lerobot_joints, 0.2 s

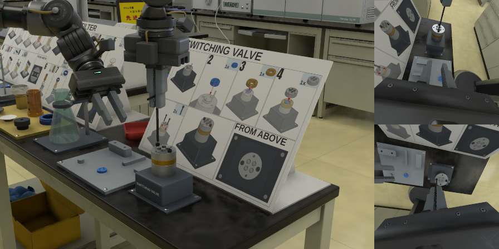R joints 95 -3 -112 63 -72 14 -55, 594 -33 192, 0 1 -100, 54 -84 0, 3. L joints 53 33 -61 79 -57 10 -144, 570 112 124, 7 -78 -62, -100 -9 0, 24. Torso joints 833. Base. Camera 194 -764 423, 51 80 -32, 84 -54 0
{"right_j1.pos": 94.6, "right_j2.pos": -2.8, "right_j3.pos": -111.8, "right_j4.pos": 63.0, "right_j5.pos": -71.8, "right_j6.pos": 14.0, "right_j7.pos": -55.3, "right_grip.pos": 3, "left_j1.pos": 52.7, "left_j2.pos": 33.5, "left_j3.pos": -61.5, "left_j4.pos": 78.7, "left_j5.pos": -56.7, "left_j6.pos": 10.1, "left_j7.pos": -144.0, "left_grip.pos": 22, "t1.pos": 832.6, "forward.pos": 0.0, "left.pos": 0.0, "turn_left.pos": 0.0}

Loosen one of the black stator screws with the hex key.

{"right_j1.pos": 94.6, "right_j2.pos": -2.9, "right_j3.pos": -112.5, "right_j4.pos": 63.1, "right_j5.pos": -71.2, "right_j6.pos": 14.0, "right_j7.pos": -25.0, "right_grip.pos": 0, "left_j1.pos": 52.6, "left_j2.pos": 33.4, "left_j3.pos": -61.6, "left_j4.pos": 78.4, "left_j5.pos": -56.6, "left_j6.pos": 10.2, "left_j7.pos": -144.3, "left_grip.pos": 22, "t1.pos": 835.6, "forward.pos": 0.1, "left.pos": 0.0, "turn_left.pos": 0.0}
